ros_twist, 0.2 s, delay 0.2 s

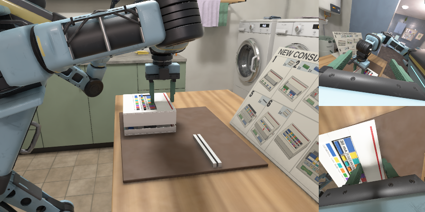R 477 -23 93, 0 0 -100, 97 -23 0, 58. L 402 131 342, 25 -97 -7, -96 -25 7, 110. Base. Camera 182 -755 344, 34 88 -33, 93 -36 -1

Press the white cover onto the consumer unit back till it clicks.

right_twist: {linear: {x: 0.000, y: 0.000, z: 0.000}, angular: {x: 0.00, y: 0.00, z: 0.00}}
right_gripper: {position: 0.068}
left_twist: {linear: {x: 0.000, y: 0.000, z: 0.000}, angular: {x: 0.00, y: 0.00, z: 0.00}}
left_gripper: {position: 0.110}
cmd_vel: {linear: {x: 0.000, y: 0.000}, angular: {z: 0.00}}
